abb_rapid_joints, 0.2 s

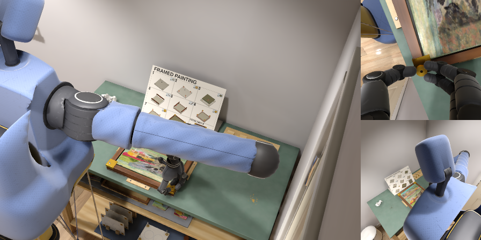R joints 68 75 -112 131 -59 -32 159, 374 -415 47, 0 0 -100, 94 -35 0, 15, tips 0 -21 158, 15 15 160, -15 18 161. Torso joints 928. Base. Camera -646 -862 1571, 66 28 -70, 43 -90 5
MoveAbsJ [68.2,75.0,-112.0,131.3,-58.6,-31.7,158.8], vmax, fine, tool0;
g_MoveTo 15.0;
Set_thumb [0.0,-21.0,158.5];
Set_index [15.2,15.4,159.8];
Set_middle [-15.2,17.5,160.8];
Set_torso [928.1];
Set_base [0.0,0.0,0.0];

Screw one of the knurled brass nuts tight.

MoveAbsJ [68.0,75.2,-111.6,131.2,-58.7,-31.4,143.0], vmax, fine, tool0;
g_MoveTo 21.6;
Set_thumb [0.0,-24.5,158.5];
Set_index [15.2,19.9,159.8];
Set_middle [-15.2,20.3,160.6];
Set_base [0.0,0.1,0.0];
